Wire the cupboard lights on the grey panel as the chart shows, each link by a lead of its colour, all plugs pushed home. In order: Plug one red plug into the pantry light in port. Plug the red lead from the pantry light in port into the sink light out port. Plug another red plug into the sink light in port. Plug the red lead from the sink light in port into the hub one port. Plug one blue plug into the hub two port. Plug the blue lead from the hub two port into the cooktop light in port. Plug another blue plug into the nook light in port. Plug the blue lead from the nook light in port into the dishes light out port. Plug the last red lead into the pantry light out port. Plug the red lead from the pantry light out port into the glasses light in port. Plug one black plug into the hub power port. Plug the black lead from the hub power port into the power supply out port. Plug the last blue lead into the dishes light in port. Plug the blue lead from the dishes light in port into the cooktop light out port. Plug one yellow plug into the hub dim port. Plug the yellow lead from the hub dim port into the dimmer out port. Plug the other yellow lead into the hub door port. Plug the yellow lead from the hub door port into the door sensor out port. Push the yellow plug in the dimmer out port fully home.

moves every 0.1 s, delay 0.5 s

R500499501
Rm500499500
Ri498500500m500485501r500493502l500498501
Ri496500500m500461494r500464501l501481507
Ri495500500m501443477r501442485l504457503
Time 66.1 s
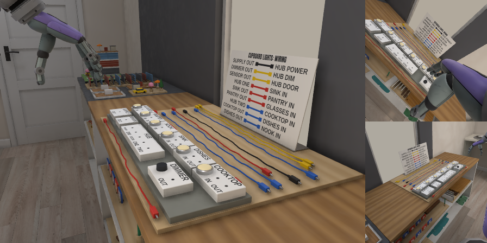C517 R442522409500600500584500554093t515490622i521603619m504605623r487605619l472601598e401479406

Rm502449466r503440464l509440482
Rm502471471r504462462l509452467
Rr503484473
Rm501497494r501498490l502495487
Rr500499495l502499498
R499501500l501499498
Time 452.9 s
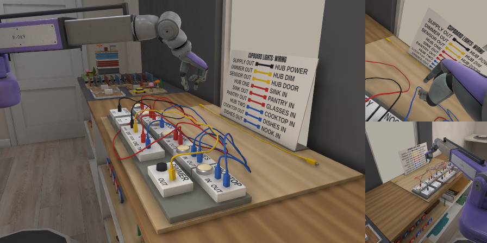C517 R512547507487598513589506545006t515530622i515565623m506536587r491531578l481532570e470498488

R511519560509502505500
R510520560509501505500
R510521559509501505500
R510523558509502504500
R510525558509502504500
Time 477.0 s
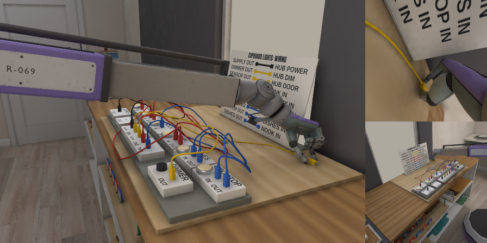C517 R592585437522582448592500539003t514530622i516561622m506536586r491531579l482533570e534537439

Rt502507499i501495499
Rt502508499
Ri499504501
Rt503503499i499508501
Rt503509497i499501500m500500499r500500498l501500499
Rt504518494i501489497m500498496r500499496l501499496
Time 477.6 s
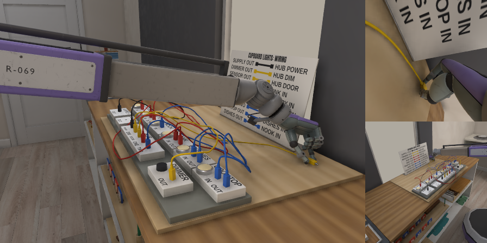C517 R592585437522582448592500539000t512533623i516560622m506536586r491531579l482533570e534537439

Rt505522492i503483496m500498496
Rt504517493m500498496r500499496l502499496
Ri502485496m500498496r500499496l502500496
Rt504517493m500498496r500499496l501500496
R499501499i502485496m501498496r500499496l501499496
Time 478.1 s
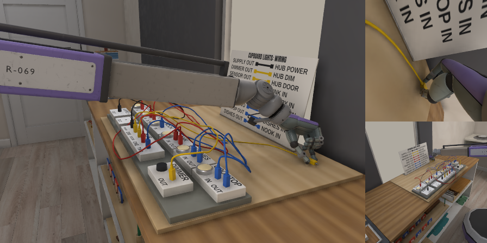C517 R592585437523582448592500539000t513538622i516562622m506536585r491531578l482532569e534537439

R496497497m501498496r500499496l500499496
R491492494m500499496r500499496l500499496
R484479493501501501500i502486496m500499496r500499496
R477465492502501501500t502513496i501492498m500499496r500500496l500500498
R468457501506504502500t502509497i501495499m500499496r501500496
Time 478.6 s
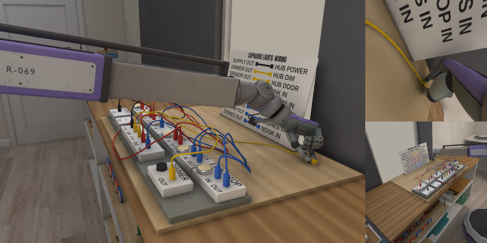C517 R592585437523582448592499539000t513540621i516561622m506535583r491530572l484531562e534537439

R459459513510508504500t502511497i501494499m500499496
R453463523513511505500t502513495i501492498m500499496r500500497
R450467526515512506500t502515494i501490497m500499496r500500497
R448470528517513505500t502515494i502487497m500499496
R448473528517513505500t503516494i503485496m501499496
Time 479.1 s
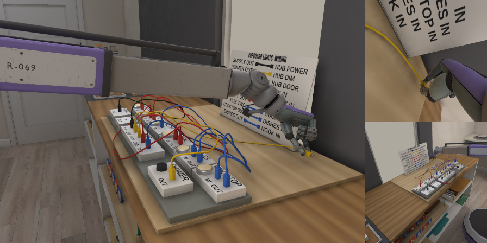C517 R583574435521584450593499537000t513539622i516561622m506534578r492529567l483531557e526526436

R446475529517513504500t503517493i503483495
R445476528517513504500m500500498
R445478528518513503500
R446480528518513503500
R445481529518513502500
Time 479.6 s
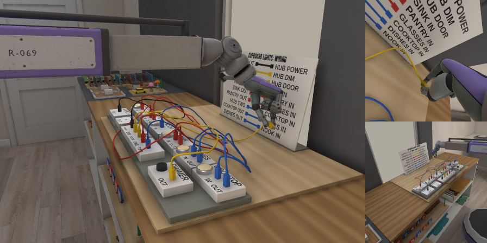C517 R558558449506596472598499518000t513540622i516562622m507533572r492529564l483531557e507509442

R444482529518513501500
R444484528518513500500
R445486528518513499500
R445488528518512499500
R444489528518512498500
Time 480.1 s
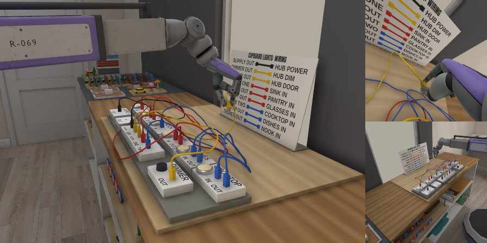C517 R531548465499600501600501496000t513540622i517561622m507533571r492529564l483531557e483499446

R445492527517512498500
R445494528517512497500
R446497528517512496500
R447499527517511495500
R447500526516511495500
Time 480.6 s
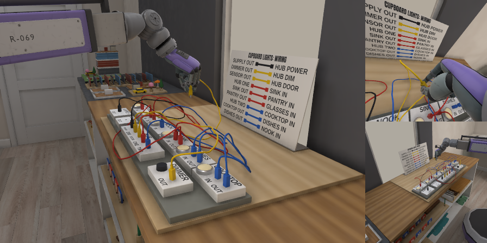C517 R504541480506595531597502475000t513540622i517561622m507533571r492529564l483531557e456496450

R448501526515511495500
R448501527515511494500t504515494i501487497
R449503527515511493500t505517493i502485496
R450508526514510493500
R453515524513510493500
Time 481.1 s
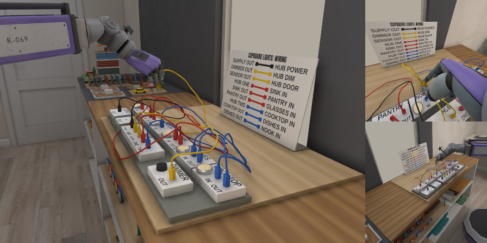C517 R477540496522581554590505456000t512540622i517561622m507533571r492529564l483531557e428501456

R466530518510507495500t504518492
R484548509t504517493i501486496
R497554501501501500500
R500549499t504518492
R500534499
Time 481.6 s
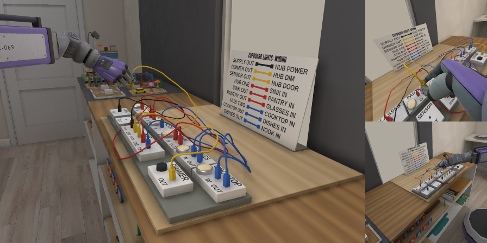C517 R452542510543563565580506441000t513540622i517561622m507533571r492529564l483531557e401511467

R500519499
R500507498t504517492
R500502498t504512495i500492498
Rt504509497i500495499
Rm500500501l501500501
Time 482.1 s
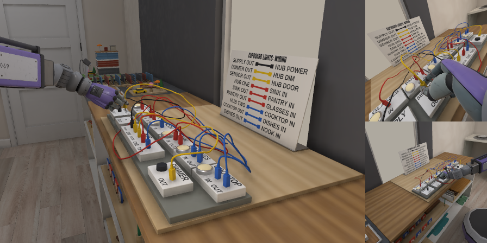C517 R448565513547558566579507439000t513540622i517561622m507533571r492529564l483531557e397531471

Rr499501499l501500502
Rt501509497m500500502
hold
R501499499
hold
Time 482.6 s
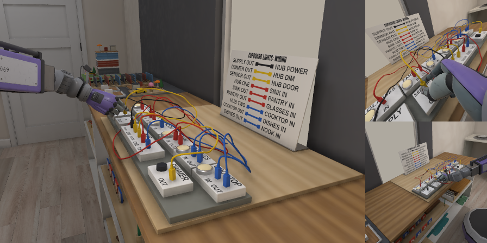C517 R447567512546559566579507439000t515539622i516562622m507533571r492529564l483531557e397532470

hold
hold
R501504499t501510496i501493498r500500499
R502508498t501511496i501492498
R502508499m500500499r500500498
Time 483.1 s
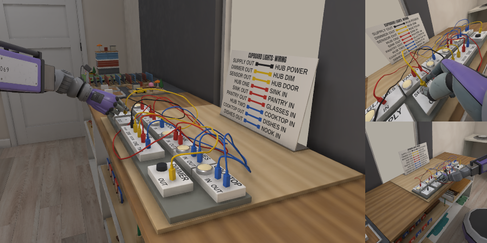C517 R448567512546559566579507439000t514539622i516562622m507533572r492529565l483531557e397532470

R501506499t501510496
R500505499
R500504499m500499499l500501500
R500503499
R500502499499500501500
R501500500493499505500t500511495i502489497m500500499
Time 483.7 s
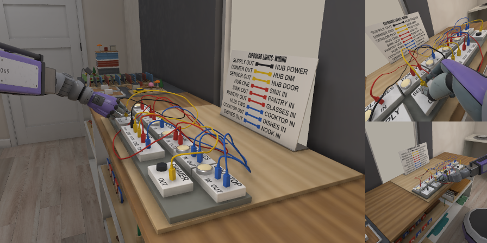C517 R448570512546559566579507439000t514540622i516562622m507533572r492529565l483530558e398535471

R501499501485499510500t500513495i502487497
R502498503478499514500t500515494i502485496
R502497504475499516500t500517493i502483495
R502497504473498517500t500518492i502481494
R502497504473498517500t501519491i503480494l501500500
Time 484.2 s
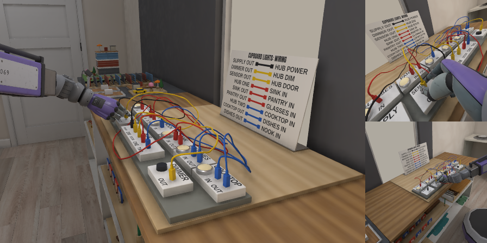C517 R448572512545562564579507439000t515540622i516563622m507533571r492529564l483531557e398535471

R502498503475499515500
R503499503479499513500
R502500501488499508500
hold
R500500498499500501500
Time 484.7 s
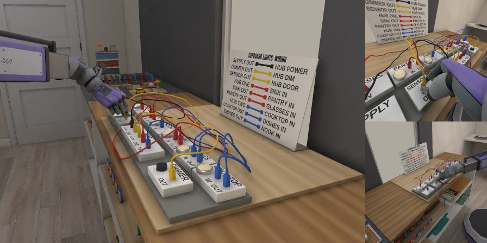C517 R448572513523592533579502439000t513541622i516562622m507533571r492529564l483531557e407523486

hold
hold
hold
R500502499
R500504499t503521490i503479493
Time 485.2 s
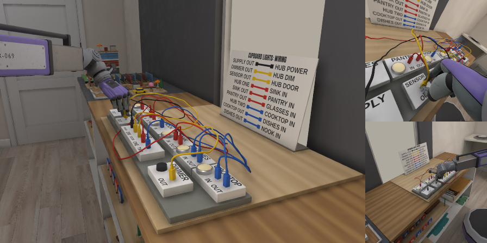C517 R448572513511598514580500439000t513541622i516562622m507533571r492529564l483531556e413520495

R500505499
R500506499
R500506499
R500507499
R500508499
R500509499
R501509499
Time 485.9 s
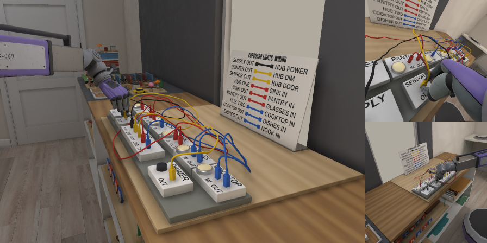C517 R448572513511598514579500439000t513541622i516562622m507533571r492529564l483531556e413521496

R501507499
hold
hold
hold
R501504500t502511496i502489497
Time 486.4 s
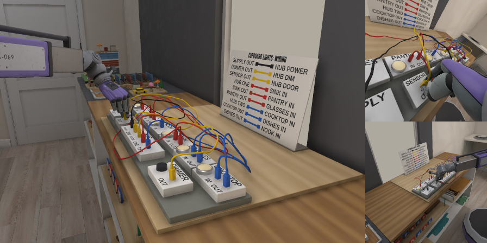C517 R448574513511598514579500439000t512541621i516562622m507533571r492529564l483531556e412522496

R501503500t500501500i500501500r500500499
R501501499t500499500r500500501
R501500499r499500500
R501498499t500499500i499500500r500500499
Ri500501500r500500499
R500498499t501495499i500504500m500500501r500500501l500500501
Rt502488499i499506500m500502505r500500505l500500502
Rt502489500m500502510r500499506l499500507
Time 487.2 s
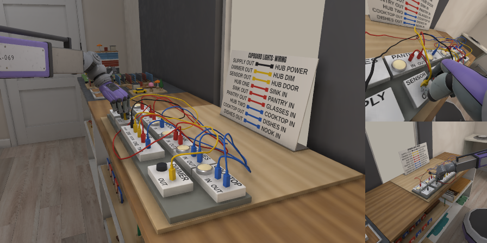C517 R448575513510598514579500439000t512539622i516564622m507533571r492529565l483531557e413522496

Rt502493501i500502501m500501506r499501508l500499508
Rm499502509r499502508l500501509
R500496498i500498500m500501506r499501504l500500506
R499489497i500498500m500501506r500501503
R499476496m500501503r500501502l500501502
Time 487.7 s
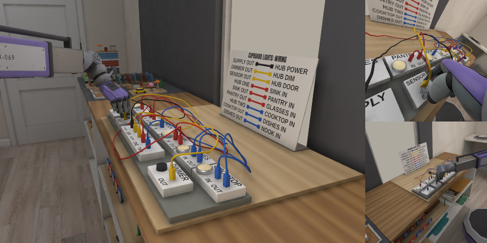C517 R448574513511598514579500439004t513531621i515568622m507534574r492529568l483531558e413522496

R498462496i500499500m500501503l500501502
R498454497l500501502
R499455498l500501502
R500465499
R500478499
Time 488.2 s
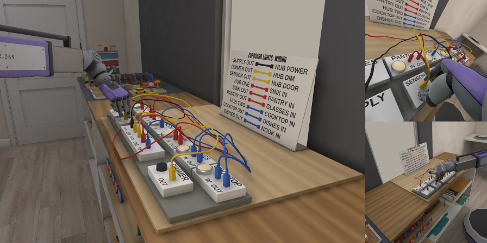C517 R448572513511598514579500439010t515527622i515568623m507535585r491530577l482531568e412518495

R500490499
hold
hold
hold
B496500500
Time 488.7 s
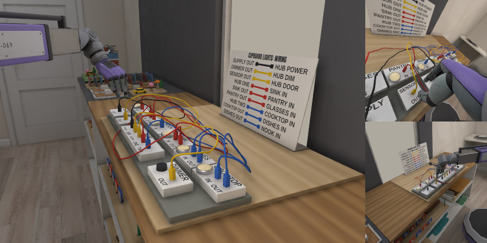C517 R447552512510598514580500439010t515527622i515567623m507536587r491531578l482532570e412503494

B485502500
B470504500
B455506500
B446506500
B442507499
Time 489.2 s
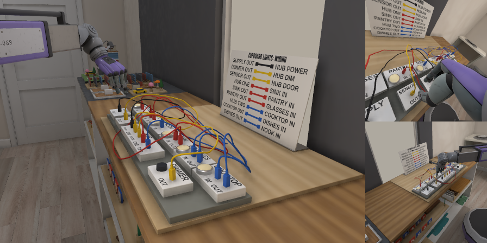C517 R447551512510598514579500439010t515527622i515567623m507536587r491531578l482532570e411502494

B445507500
B451506500
B464504500
B480503500
R503500500
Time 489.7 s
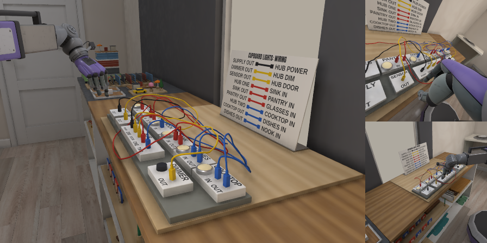C517 R426550502511598514579500439010t515527622i515567623m507536587r491531578l482532570e391502484

hold
hold
hold
hold
hold
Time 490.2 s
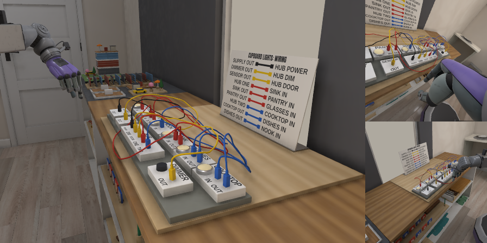C517 R412550496511598514579500439010t515527622i515567623m507536587r491531578l482532570e377502478

R501499498t500501500i500499500
R504496495500498500500t500502500i500497500
R508493490499496501500t501507498i501492499m500499498r500499498l501500499
R517491479497491502500t500502500i500498500m499500500r500500499l500500501
R526490469495487503500i500502500l500500501
R534490461494483503500m500501501
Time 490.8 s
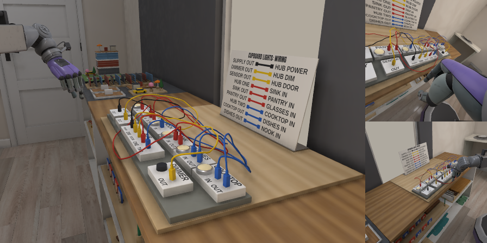C517 R412551496511598514579500439010t515527622i515567623m507536587r491531578l482532570e377502478

R536491458493482503500
R537492456493481502500
R538493455493481502500
R539494456492480501500
R539495457492480501500
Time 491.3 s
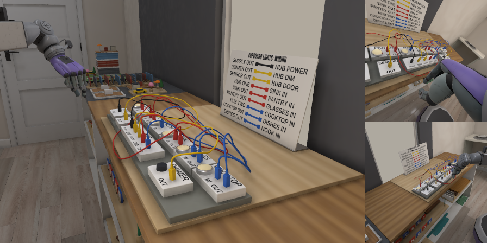C517 R420547486505599510587500451005t515530622i515564623m506536587r491531578l482532570e386498465

R540495457492480500500
R541497457492481499500
R541498458492481499500
R540499458492480499500
R541499457492480498500
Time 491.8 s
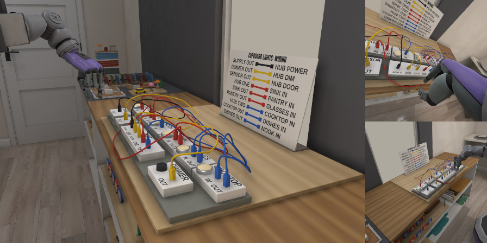C517 R439544464499600498599500483006t515530622i515566623m506537587r491531578l482532570e401496442

R540500457492481497500
R539500457493481496500
R538500456493481496500
R537500455493481496500
R536501455493481496500
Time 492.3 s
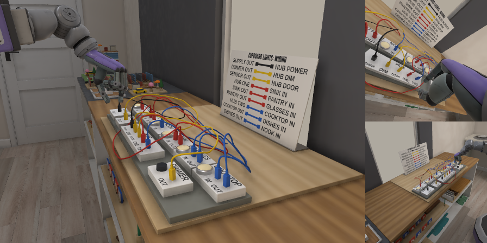C517 R460543443502599484598501518006t515530622i515566623m506537587r491531578l482532570e416495421

R535504455494481495500
R533508456494482495500
R528518459495484495500
R521528465496486495500
R510536476497491497500
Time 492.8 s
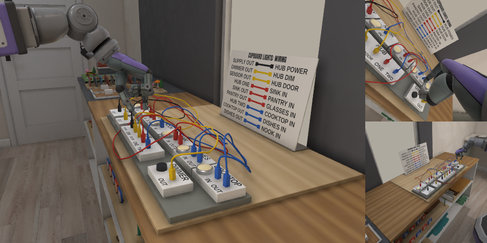C517 R479543421514596475587500550006t515530622i515566623m506537587r491531578l482532570e430496401

R501536490
R497527498
R498514500
R499505499
hold
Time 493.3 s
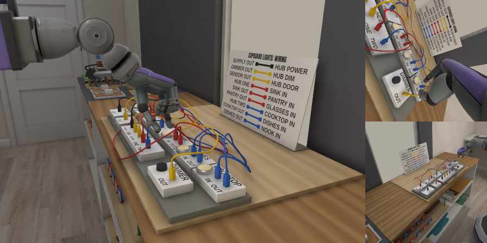C517 R494552401529592473569499572006t515530622i515566623m506537587r491531578l482532570e439506383

hold
hold
hold
hold
R499500501
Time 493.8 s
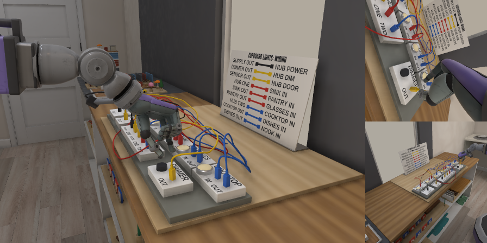C517 R494562399530591472568500573006t515530622i515566623m506537587r491531578l482532570e438513383

hold
hold
R499499499
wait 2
R501503498
R503508497
R504513496
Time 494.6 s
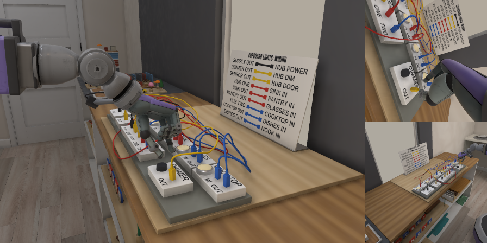C517 R493562400530591472568500573006t515530622i515566623m506537587r491531578l482532570e438513383

R505515495
R505515494
R504513495t500503500i500498500
R503511496t500506500i500495499
R502508497t500506500
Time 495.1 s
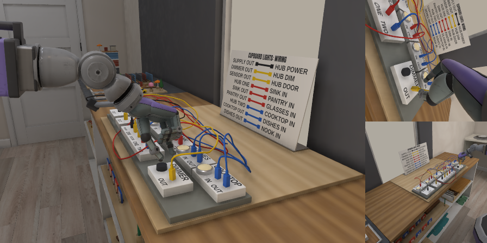C517 R494565399530591472569500573006t515530622i515566623m506537587r491531578l482532570e439515382

R502504498t500505500
Rt500504500i500502501
R500500499t500499500
hold
Ri500497500
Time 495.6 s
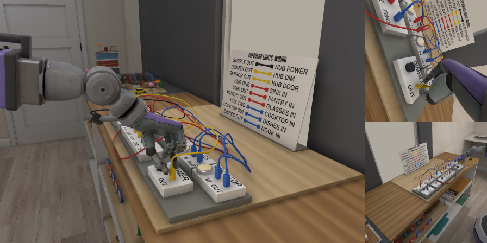C517 R496571397529591472569500573000t515535622i516562622m506537587r491531578l482532570e441520381

R499500499i500495499
hold
Rt500505498
Rt501512496i501490498m500498496r500499497l501500498
R499500499t502518493i503483495r500499496l502499496
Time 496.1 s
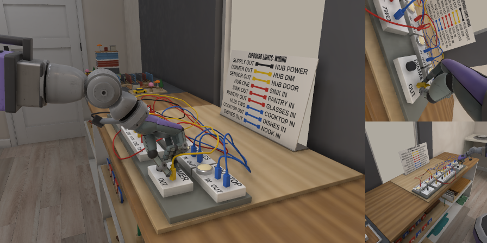C517 R496572397530591472569500573000t515535622i516563622m506537587r491531578l482532570e441521381

R499501499t502518492i503481494m500498496r500499496
R499502498t502519492i503480493m500498496r500499496l502499496
R500504498m500498496r500499496l502499496
R500505498m500498496r500499496l501499496
R500506498500500500500i503481494m500499496r500499496l501499496
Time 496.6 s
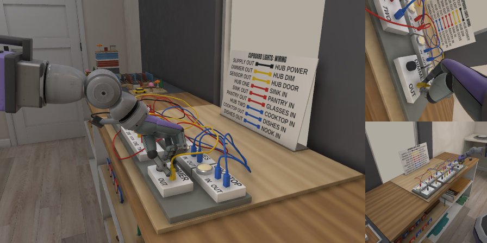C517 R496572396530591472569500573000t515538621i516560622m506535584r492531576l482532568e441521380

R499506498m500499496r500499496
Rt504517493m501499496r500499496l501500498
Rm501499496r500499496l500501498
Rm500499496r500499496
Rm500499496r500500496l500501499
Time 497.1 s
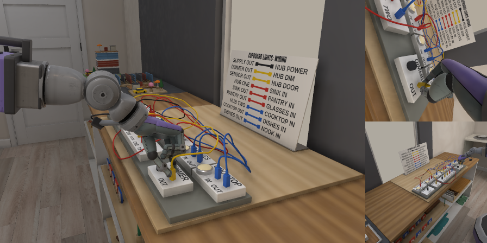C517 R496573396530591473569499573000t514539621i516560622m506533580r492529571l484530562e441521380

hold
Rm500500497l500501499
R501505498
R501505499t502509497i501490497m500500499
R501504499t500501500i500501500m500500501r500500501l500499501
R501502499t500499500m500500502
R502500499i500501500
R501497500t500499500
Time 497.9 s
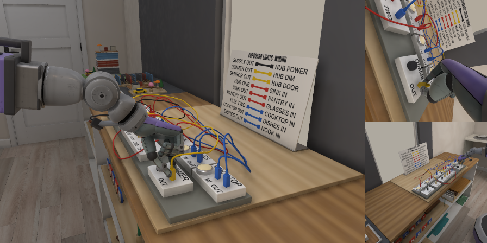C517 R496573396531591473569499573000t514539621i516560622m507532572r492528565l483531557e441522380

Ri500501500
R500498500t500495500i499505501m500500501
Rt501490500i499507501m500501503r500501505l501500504
Rm500503510r499501506l500501508
Rt501495500r500500506l500501506
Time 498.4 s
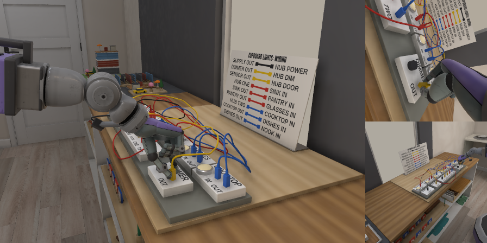C517 R497573396530591473569499573000t514537621i516562622m507532573r492528566l483530558e441522380

Rr500501503
R499498499m499502505r500501503l500501502
R498493501l500501502
R496484503r499502504l500501506
R494469505
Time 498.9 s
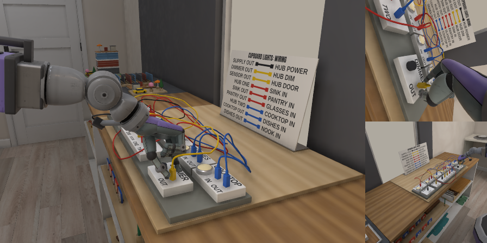C517 R497573396530591472569500573009t515527622i515568623m507534580r492529571l483530563e441521380

R493455506t500498500i500501500m500500501
R495444504t500495500i500504500
R498441501t500492500i500508500
R500445499t500490501i500510500
R500455499
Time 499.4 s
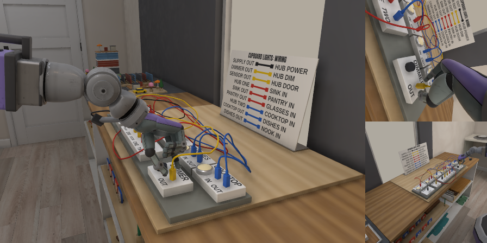C517 R496569397530591472568500573011t515527622i515569623m506536586r491531577l482532568e440516381

R500471500t500496500
R500484500
hold
hold
hold
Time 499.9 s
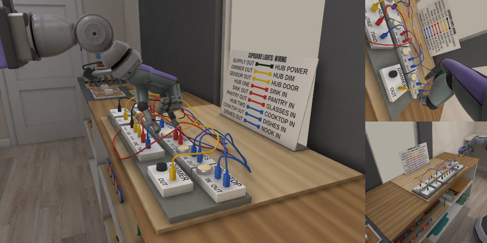C517 R494542399530591473569499573024t515518622i515578623m506536587r491532578l482532570e439495382

hold
hold
hold
hold
hold
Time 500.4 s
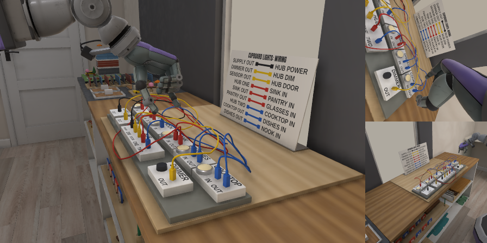C517 R494536399530591473569500573027t515516622i515580623m506536587r491532578l482532570e439492382

hold
hold
hold
hold
hold
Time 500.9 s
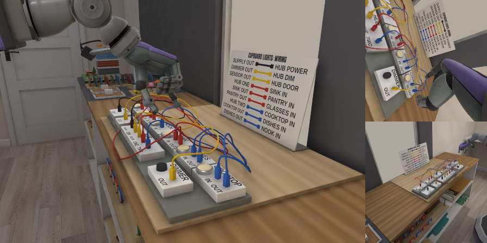C517 R494536399530591472569500573027t515516622i515580623m506536587r491532578l482532570e439492382

hold
